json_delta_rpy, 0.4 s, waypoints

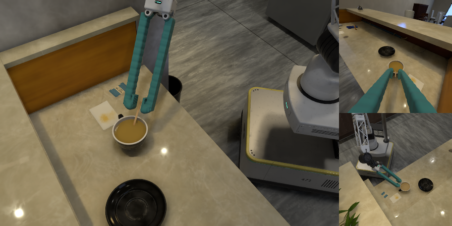R 753 516 905, 10 69 -72, 99 -14 0, 22. Camera 557 1057 1570, 12 -61 -78, -98 -19 0

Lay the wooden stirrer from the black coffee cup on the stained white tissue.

{"arm": {"position": {"x": -0.6, "y": 0.0, "z": -0.3}, "rotation": {"roll": 0.1, "pitch": -0.3, "yaw": 0.0}, "grip": 0.00}}
